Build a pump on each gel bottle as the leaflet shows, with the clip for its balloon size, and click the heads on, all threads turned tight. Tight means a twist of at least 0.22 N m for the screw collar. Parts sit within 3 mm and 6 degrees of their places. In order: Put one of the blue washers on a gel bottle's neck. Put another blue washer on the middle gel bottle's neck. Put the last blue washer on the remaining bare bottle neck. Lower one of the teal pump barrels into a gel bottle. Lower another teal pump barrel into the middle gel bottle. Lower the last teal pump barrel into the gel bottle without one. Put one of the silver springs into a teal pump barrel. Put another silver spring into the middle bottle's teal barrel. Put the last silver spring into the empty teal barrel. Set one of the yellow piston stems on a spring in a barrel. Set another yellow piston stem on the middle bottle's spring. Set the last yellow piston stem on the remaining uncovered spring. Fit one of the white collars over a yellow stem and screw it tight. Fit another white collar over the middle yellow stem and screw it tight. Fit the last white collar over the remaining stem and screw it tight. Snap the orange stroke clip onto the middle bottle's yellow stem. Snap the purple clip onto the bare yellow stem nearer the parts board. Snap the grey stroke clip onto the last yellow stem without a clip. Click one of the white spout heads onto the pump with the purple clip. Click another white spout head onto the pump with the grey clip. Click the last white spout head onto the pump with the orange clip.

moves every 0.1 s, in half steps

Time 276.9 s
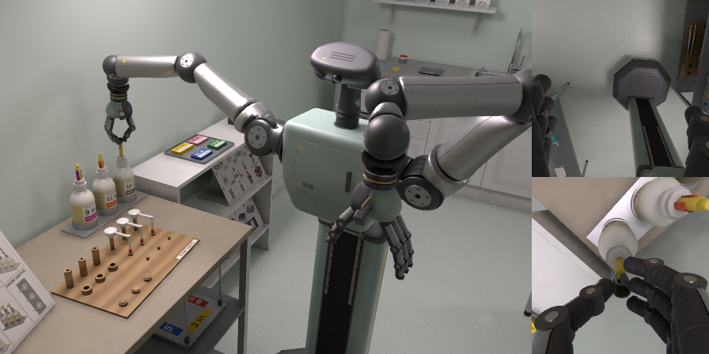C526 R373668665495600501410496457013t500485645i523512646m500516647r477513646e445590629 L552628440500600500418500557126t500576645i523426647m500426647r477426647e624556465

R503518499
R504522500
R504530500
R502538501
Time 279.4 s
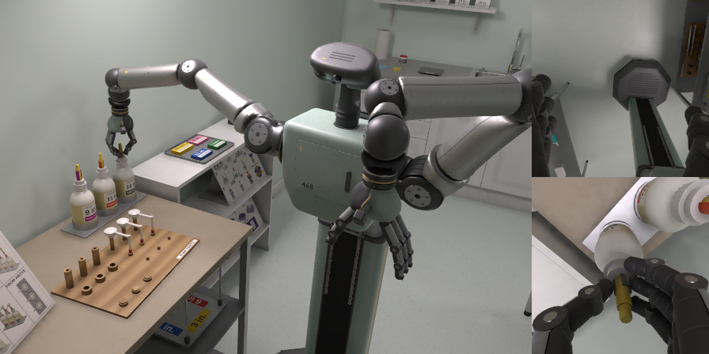C526 R373681665495600501410496457016t500484645i523513646m500518648r477514646e446596634 L552628440500600500418500557126t500576645i523426647m500426647r477426647e624556465

Rt500493499i500507500m500506499r500507500
Rm500504499
Ri500505501m500501500
Rt500498500m500499500
hold
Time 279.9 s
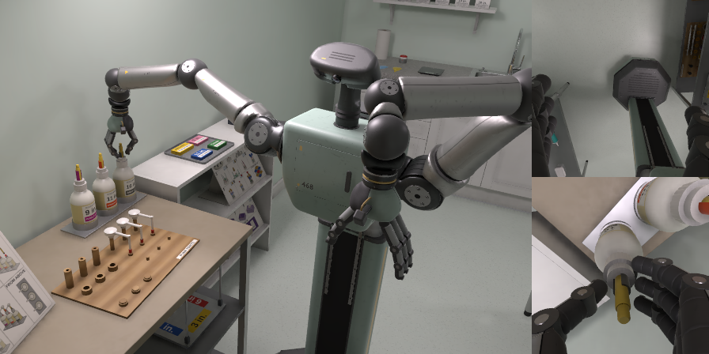C526 R373681665495600501410496457026t500478644i523520647m500521647r477521646e446596634 L552628440500600500418500557126t500576645i523426647m500426647r477426647e624556465

R503496502
R503486502497500498500
R503474502493500496500
R503454499
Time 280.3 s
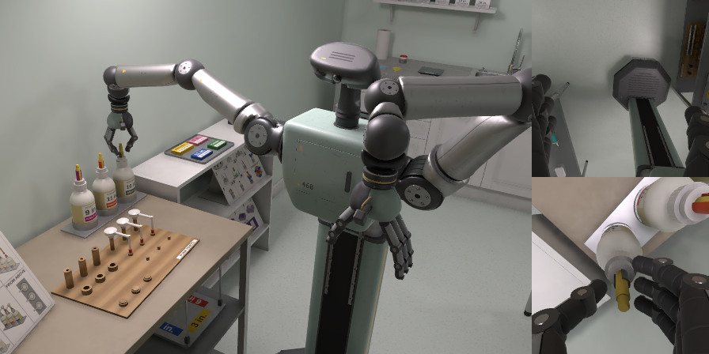C526 R373677665497600498410497457026t500477645i523520647m500521647r477521646e444596631 L552628440500600500418500557126t500576645i523426647m500426647r477426647e624556465

R504438498
R505438491
R508450479
R509468461
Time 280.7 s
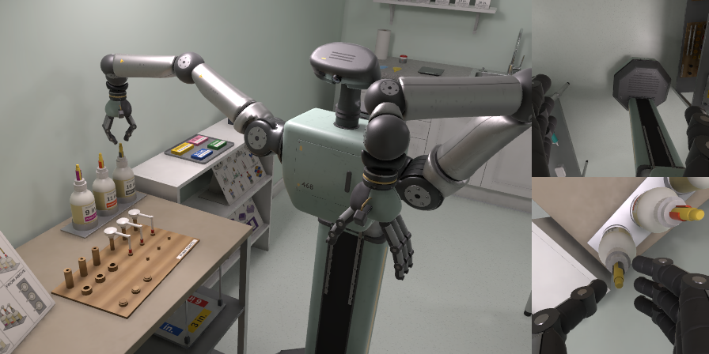C526 R373665662497600499410497457026t500477645i523520647m500521647r477521646e444590628 L552628440500600500418500557126t500576645i523426647m500426647r477426647e625556465

R510484448
R510492455e524474507
R509492468e518476501
R506496485
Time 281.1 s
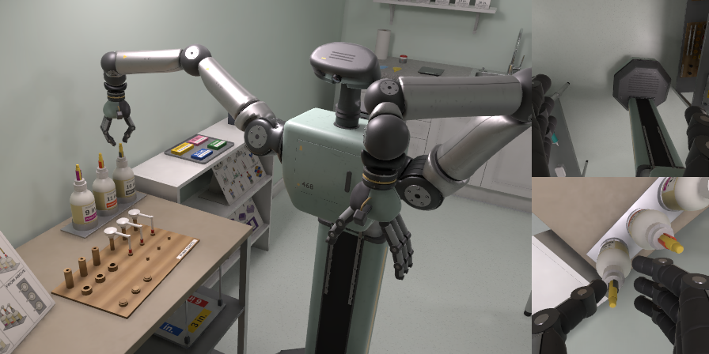C526 R374663653497600499410497457026t500477645i523520647m500521647r477521646e449584629 L552628440500600500418500557126t500576645i523426647m500426647r477426647e624556465

R503498495
hold
hold
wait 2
Rt500497502i500505501m500502501r500505502
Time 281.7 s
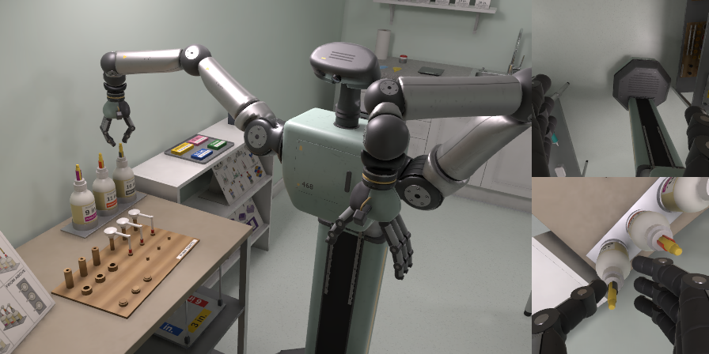C526 R374664653497600498410497457026t500477645i523520647m500521647r477521646e449584629 L552628440500600500418500557126t500576645i523426647m500426647r477426647e624556465

Rt500485505i500519503m500515504r500521504
Rt500469505i500546501m500534504r500555499
Rt500456500i500568487m500545499r500563490
Rt500460496i500555484m500538495r500552483
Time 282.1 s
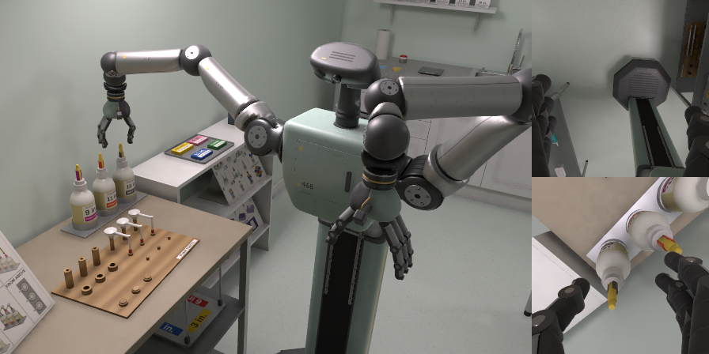C526 R374664653497600498410497457082t500452650i523564649m500552652r477569649e449584629 L552628440500600500418500557126t500576645i523426647m500426647r477426647e624556465

Rt500473495m500522495r500527486
Rt500485495i500514491r500513491
Rt500493497i500508494r500510492
Rt500497499i500507495
